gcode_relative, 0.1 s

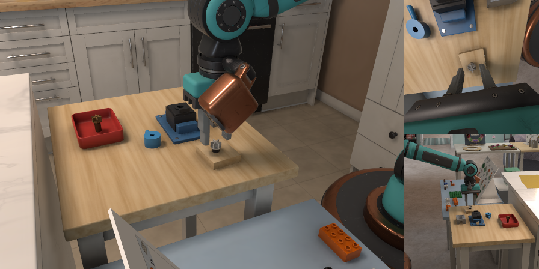R 701 0 51, 0 0 -100, -99 -13 0, 36. Camera 928 533 378, -31 -82 -49, -94 35 1

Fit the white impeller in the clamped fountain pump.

G91 G1 X-0.1 Y0.0 Z-2.9 A0.0 B0.0 C0.4 S35.9
